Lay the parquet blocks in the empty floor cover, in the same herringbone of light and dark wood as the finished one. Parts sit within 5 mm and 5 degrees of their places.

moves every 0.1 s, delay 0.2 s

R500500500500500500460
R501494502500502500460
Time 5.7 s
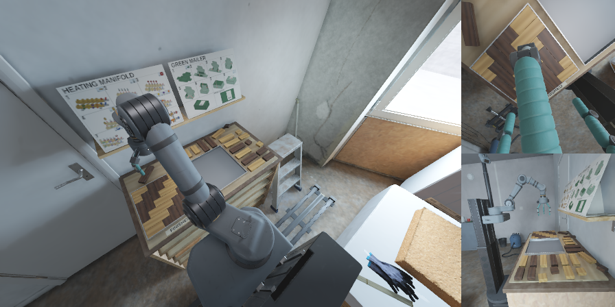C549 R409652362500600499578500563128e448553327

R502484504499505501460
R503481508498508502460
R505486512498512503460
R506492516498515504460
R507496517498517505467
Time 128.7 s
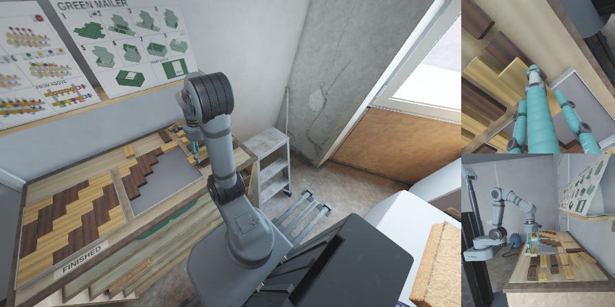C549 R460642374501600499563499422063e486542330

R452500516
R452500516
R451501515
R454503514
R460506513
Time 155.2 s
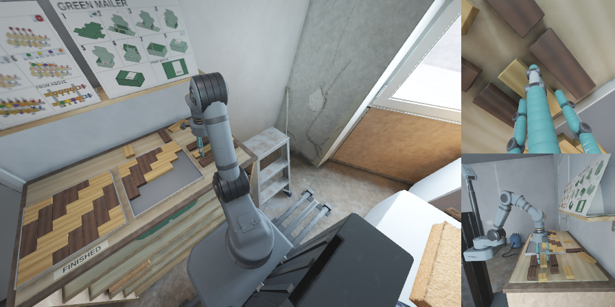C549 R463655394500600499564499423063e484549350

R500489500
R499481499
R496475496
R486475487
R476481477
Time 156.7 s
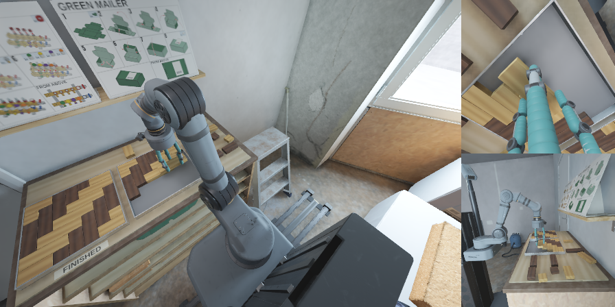C549 R428642359500600500563500422063e471544327

R467504468500501501500
R473507473
R481509481
R489510489
R495506496
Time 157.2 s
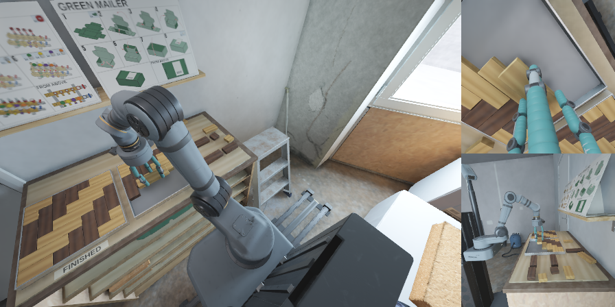C549 R413644344500600500562500422063e460545319

R499502499
hold
hold
R503503501
R506506502499500499500
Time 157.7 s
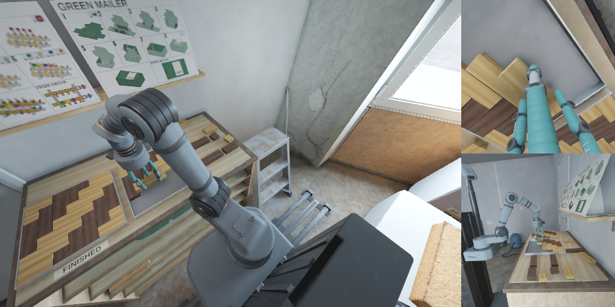C549 R410647341500600500562500422063e457546318

R505509502
R502510501
R498508501
R496506501
R497504501
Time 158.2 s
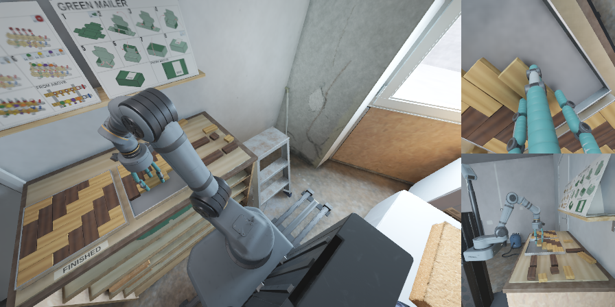C549 R411651341501600499562499422063e456546320

R498503500500500500511
R499502500
hold
hold
hold
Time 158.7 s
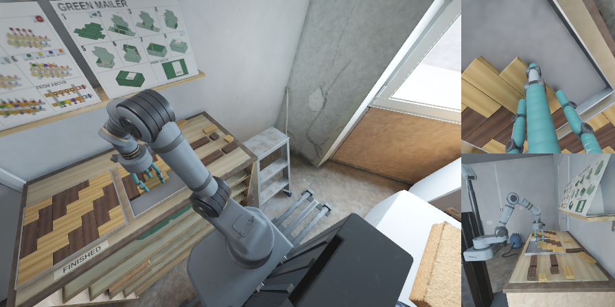C549 R410653342501600499562499422072e454547320

hold
R500495501500500500519
R500489504
R500486513502502501500
R501486523504504502500
R501489535505506504500
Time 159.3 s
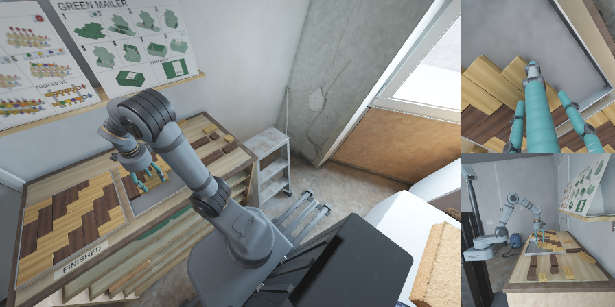C549 R410651342500600499562499422077e456547320

R501493546506507505500
R501496553508508505500
R501497556509508505500
R501497557510508505500
R502497558510509505500
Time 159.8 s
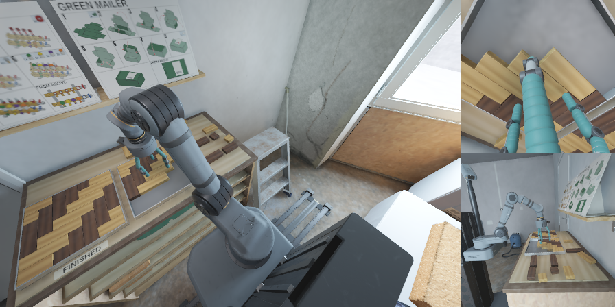C549 R410645362494599510553511416093e459547325

R501497558510509505500
R500497558510509505500
R500497558511509504500
R501497558511509504500
R500497558511508504500
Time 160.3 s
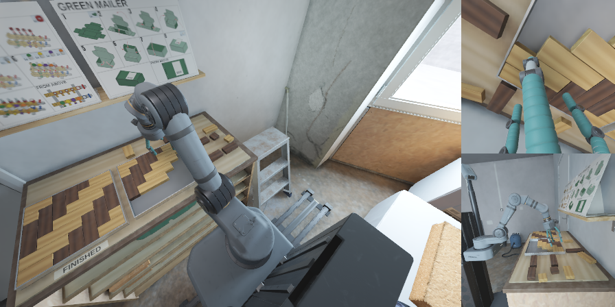C549 R410644393488596527537530412093e459551336

R500497558512508503500
R500498558512509503500
R498498558512509503500
R499498558511509502500
R499499556511508502500
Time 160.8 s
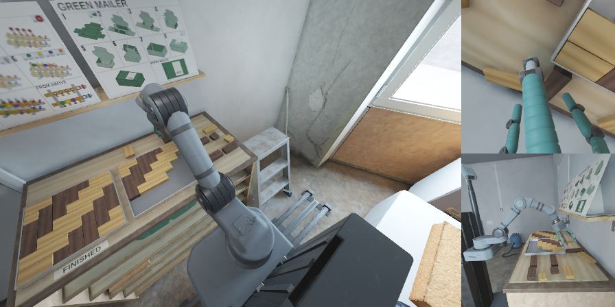C549 R410643424489588547521548415093e455559347

R499502551511507502500
R499505543510506501500
R499508530507505501500
R498510518505503501500
R498506508
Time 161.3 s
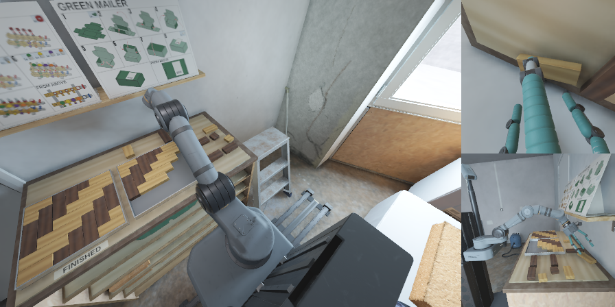C549 R410644452494578562507562422093e449575359

R498502502
hold
hold
hold
hold
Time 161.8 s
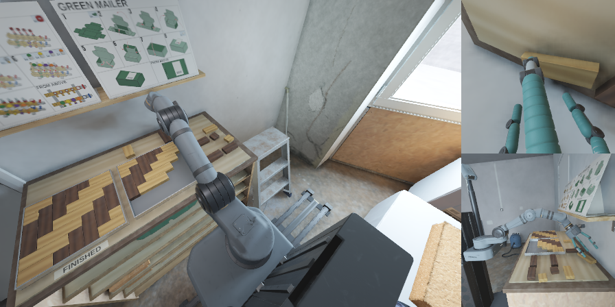C549 R410647456495575566505566425093e448580362

R500504501499500499500
R500509502499501499500
R500515501
R499517500
R499511500
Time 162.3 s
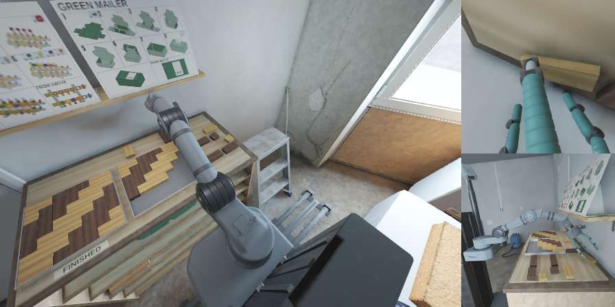C549 R410649457497576565505565424093e448582362

R501505499500500500460
R503501496500500500460
R504500491500500500460
R505500489500500500460
R506500488
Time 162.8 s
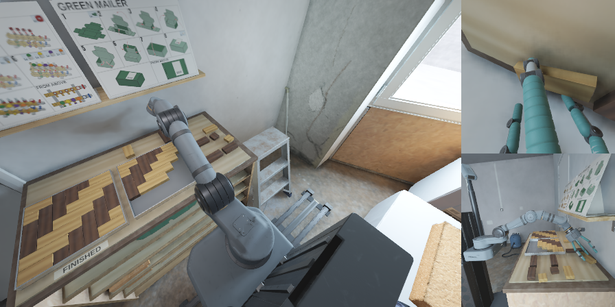C549 R410653456497576565505565424090e447583362

R507500489
R506502489499500500500e505487496
R504502493
R502503498499501500500
R501502500499507499500
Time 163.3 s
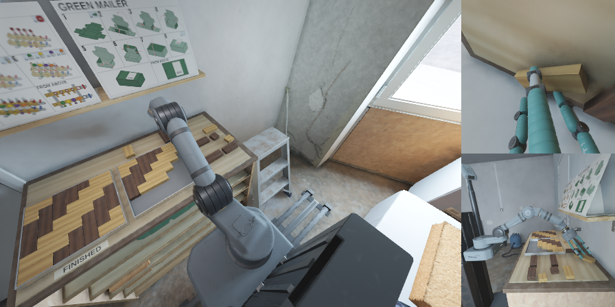C549 R413653450496576565504565424057e448576358

R501502500499513499503
R500502500500511500500
hold
hold
R500499501500500500492
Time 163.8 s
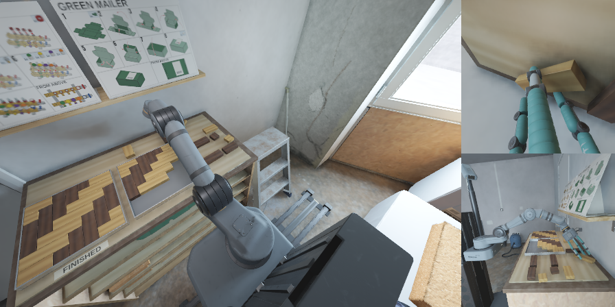C549 R414654450505576564494565424058e445579358

hold
hold
R500500500
R500499500500500500488
R500494500
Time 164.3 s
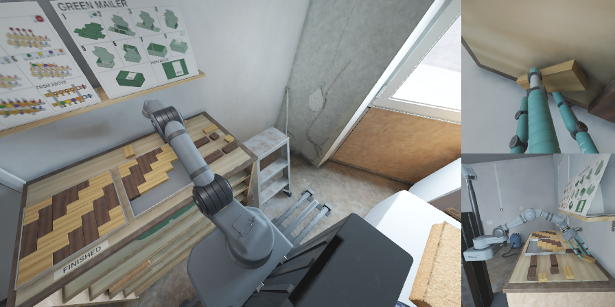C549 R414653450506576565494565424054e445580358

R500488500
R500479498500499500500
R500474496500496500500
R499476490500491500500
R499483485500486500500
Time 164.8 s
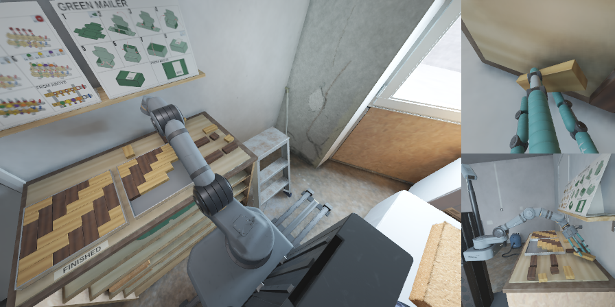C549 R413647449505576565495565424053e446578357

R498490480500483500500
R498495478500482500500
R498498477500482500500
R498500477499481499500
R498501477499481499500
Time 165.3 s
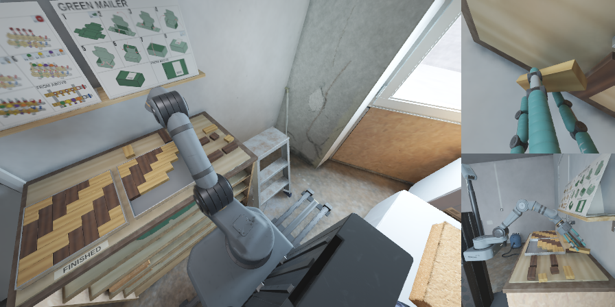C549 R413640440486575564516566426053e454562350

R498501478499481500500
R498501478499481500500
R498501478499480500500
R498501477499480500500
R499501476499480501500
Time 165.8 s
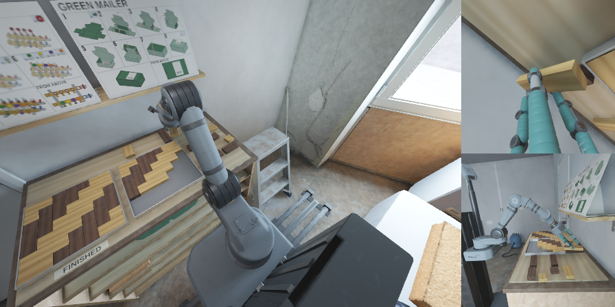C549 R412640430468576557538565435053e466553347

R498501474499480501500
R498501473499480500500
R497501472499480500500
R495500472499480501500
R496500471499480501500
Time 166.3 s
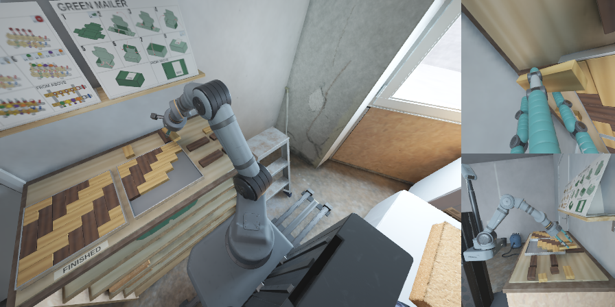C549 R411641417451576542559565452053e485555351

R496500470499480500500
R496500469499480500500
R496500469499479501500
R496500468499479501500
R496499467499480501500
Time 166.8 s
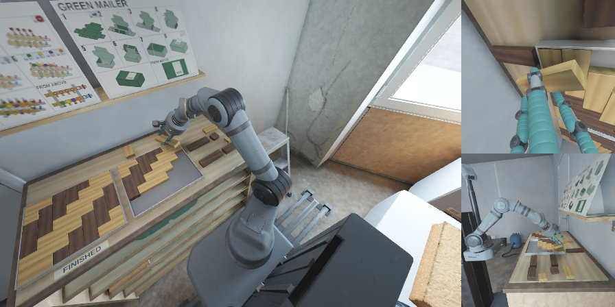C549 R410641400438576520573565478053e495560350

R496500464500481500500
R497500463500481500500
R497500460499480500500
R497500459499480500500
R497501455499480499500
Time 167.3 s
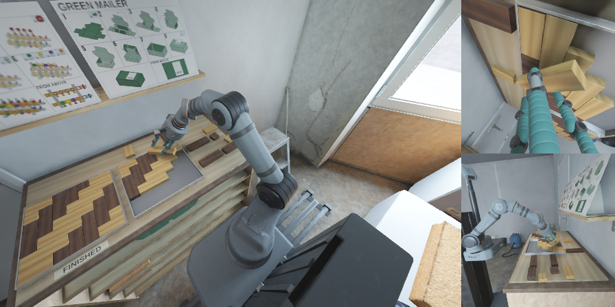C549 R409641384434576499575566502053e498562348

R497501451500481499500
R496500446500481500500
R496500444499482500500
R496500443499483500500
R496500444499485500500
